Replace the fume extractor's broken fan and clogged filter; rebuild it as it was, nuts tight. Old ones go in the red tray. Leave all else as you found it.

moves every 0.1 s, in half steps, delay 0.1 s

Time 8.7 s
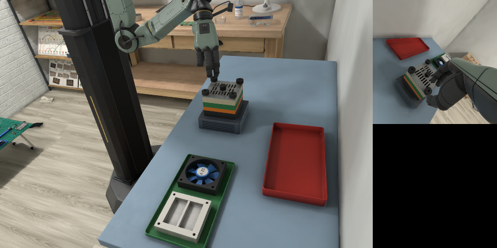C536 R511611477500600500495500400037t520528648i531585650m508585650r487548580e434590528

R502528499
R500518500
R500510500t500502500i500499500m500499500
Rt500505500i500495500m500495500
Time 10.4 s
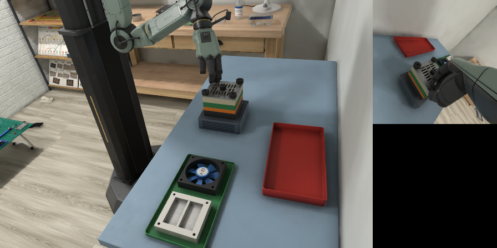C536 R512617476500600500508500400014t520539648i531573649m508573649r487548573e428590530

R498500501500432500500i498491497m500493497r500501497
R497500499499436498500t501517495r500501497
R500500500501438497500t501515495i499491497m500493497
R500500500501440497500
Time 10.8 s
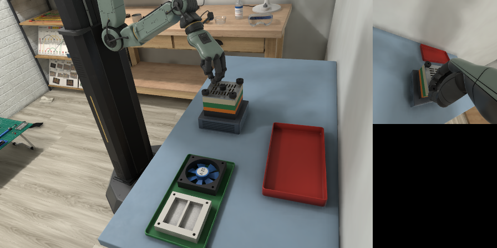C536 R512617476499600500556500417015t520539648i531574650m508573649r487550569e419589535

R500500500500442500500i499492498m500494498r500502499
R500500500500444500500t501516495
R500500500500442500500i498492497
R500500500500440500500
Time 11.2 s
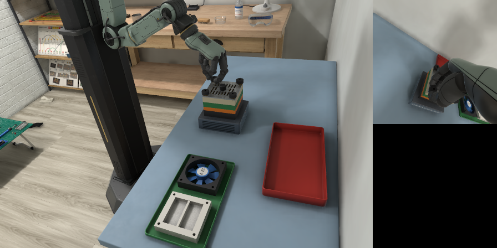C536 R512617476500600500586500449015t520539648i531573650m508573649r487552567e421589538

R500500500500438500500
R500500500502432499500
R500500500503426501500t501517494i499491497m500493497
R500500500501426502500t500510497i499495498m500496498
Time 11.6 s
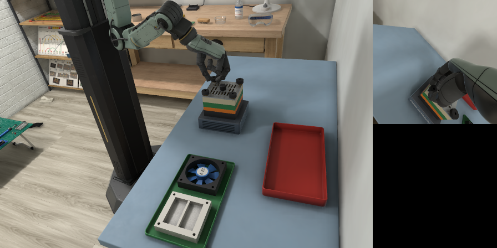C536 R512617476500600499600500496015t520539648i531574649m508573649r487552567e428590534

R500500500501436502500t500502500i500499500m500499500
R500498500501462502500t500499500i500501500m500501500
R501498502500504500500
R499500503500542500500i500501500m500501500
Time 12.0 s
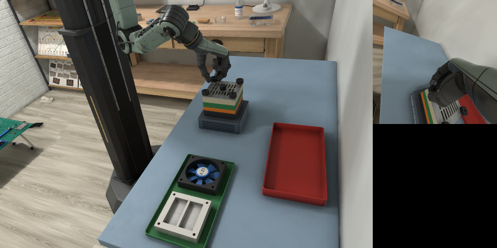C536 R512616476500600500592500540017t520538648i531575650m508573649r487552567e437590523

R499500503500566500500t500500499m500502500
R499500503500576500500t501497500i499504500m500504500
R498500501500574500500t501497500
R500500500499568498500t500499501i500499500m500500501r500496513
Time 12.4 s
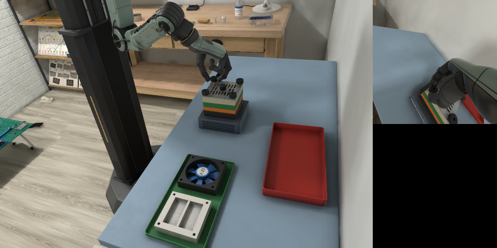C536 R512617476499600500600501498022t520536648i531577650m508577649r487552567e429590533

R502500499497564499500t499503501m500496501
R500498500497562499500i500496500r500498509
R500498500497554499500t500502500i500499500m500499499
R500500500497546499500t502515495i499493498m500492496r500501498
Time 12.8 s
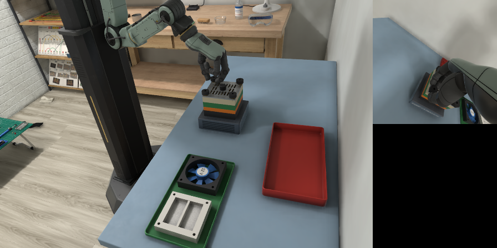C536 R512617476499600501587501451020t519536649i531576650m508576651r487548579e421589538

R500500500499520498500t503529489i498487495m499486493r500500496
R500498500500486500500t504531487i498485494m499485493
R501498497500462500500t503526491i498486496m499487495r500500497
R501498497500448500500t503526490m500487495r500500497
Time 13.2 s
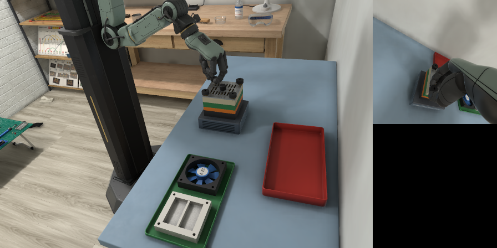C536 R511617476500600500579500439015t520540647i531575649m507574649r487548576e419589538

R502496499500442500500t501526490r500500497
R502498499500438500500t500523491i498488496m500490496r500501497
R500498500500434500500t499520493i498490496m500492496r500501497
R500498500500428500500t499517494i498492497m500493497r500501497
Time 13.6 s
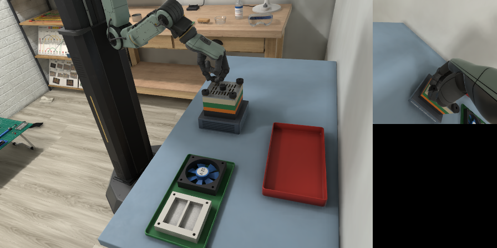C536 R511617476500600500597500478014t521540648i531574650m508573649r487549572e425589536

R502498499502424499500t499513496i499494498m500495498
R502498499503432501500t500505498i500497499m500497499r500500501
R502498499501448502500t501500500i501500500m500499500
R501498502501488502500m500501500
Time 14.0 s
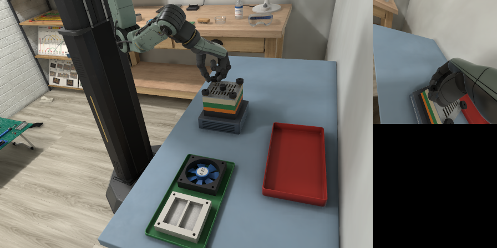C536 R511617476501600499595500531016t521539648i531575649m508573649r487550570e435590526

R499498503501530502500t499500500i500501500
R499500503500560500500i499501500m500502500
R499500503500574500500t500499499i499503500m500503499
R499500503500576500500t501497499i500504500m500504499
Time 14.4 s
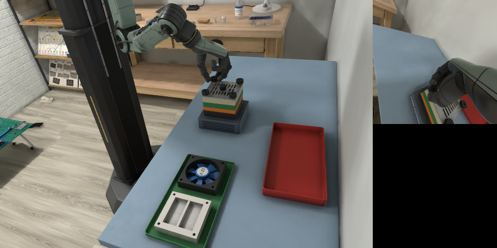C536 R512617476500600500598500517020t520536648i532576649m508575650r487550571e433590528

R501500502499572498500t502497500i500503500m500503500
R500500500497566499500t501498500i500501500r500500501
R500498500497562499500t499499501m500501501r500499504
R500498500499562498500t498499500r500499506
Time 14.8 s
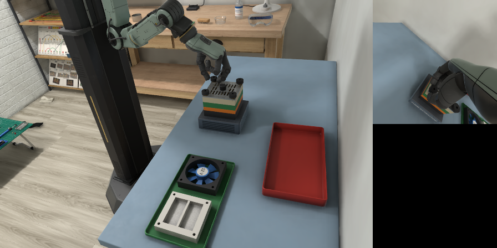C536 R512617476499600500593501464026t522534648i531579649m508579649r487550571e423589537

R500500500499560498500t498499500i500501500m500501500r500499506
R501502502498556501500t499500500i500500501m501499500r500500505
R501500502498558501500t500503500i500496500m501495500
R500500500500560500500t500503501r500500501
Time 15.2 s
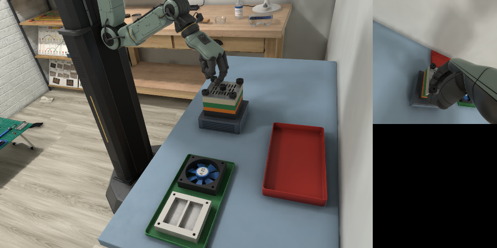C536 R512617476500600500568500427028t520533648i531580650m508580650r487548579e419589537

R500500500500556500500t500503501i500494500m500495500
R503500501498550501500t500503500m499500500
Ri499500500m499498499
R500500500501486502500t501509497i498497498m500495498r500500497
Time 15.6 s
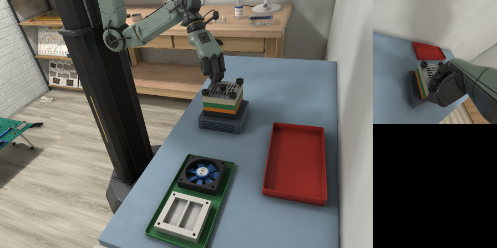C536 R512616476500600500532499405019t520536649i532574650m508575650r487548580e422589532

R497500499501458502500t502515495i498494497m500492497r500500496
R497500499500446500500t502517494i499492497m500492496
R497498499500442500500t501522492i499489496m499490495r500500496
R500498500502440499500t500524491i498488496m499489495
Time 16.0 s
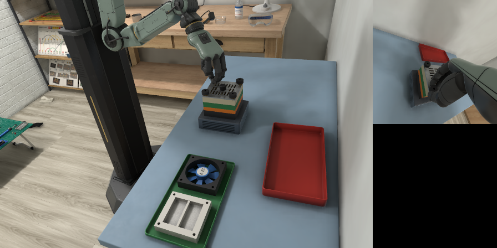C536 R512617476499600500553500415015t522539648i530574649m508573649r487548576e419589535

R500498500501442497500t500525491i498487496m499488495r500500497
R500498500499442498500t500526490i498486496m500487495r500501497
R500498500500442500500i498487496r500501497
R499498498502440499500t500523491i498488496m500488495r500501497
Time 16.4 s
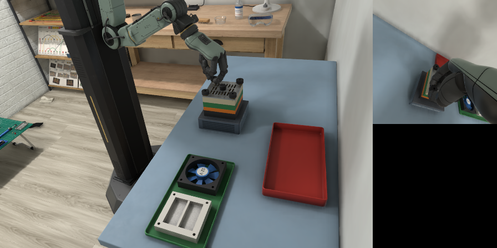C536 R512617476500600500584500446014t521540648i531573649m507573649r487549572e420589538

R500498500502436499500t500521493i498489497m500489496r500501497
R500498500500432500500t499518494i498491497m500491496
R502500499500426500500t499516494i499492497r500502498
R502500499500424500500t499514496i499493498m500493497
